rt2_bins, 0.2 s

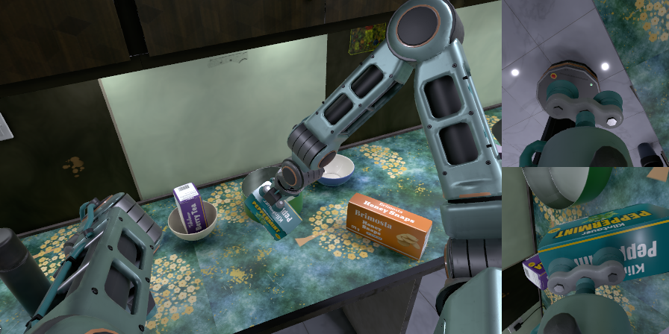R 506 -429 198, 54 -26 -80, -78 21 -59, 0. L 559 -3 253, 0 0 -100, 0 -100 0, 40. Camera 197 189 795, 41 -71 -58, -89 -44 -9

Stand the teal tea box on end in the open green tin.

0 130 115 137 119 102 122 255 128 128 128 128 128 128 0
